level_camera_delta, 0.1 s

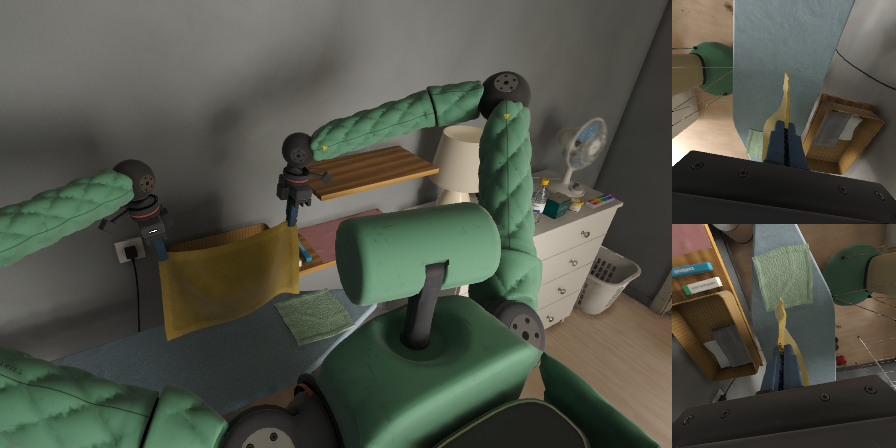R -98 630 1013, -11 99 -4, 51 2 -86, 3. L -392 631 843, 10 99 8, -50 -2 86, 3. Base. Camera 975, 2 53 85, 100 -4 0

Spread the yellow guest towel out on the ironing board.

R475508509502500500497 L472507506501500502497 B500500500
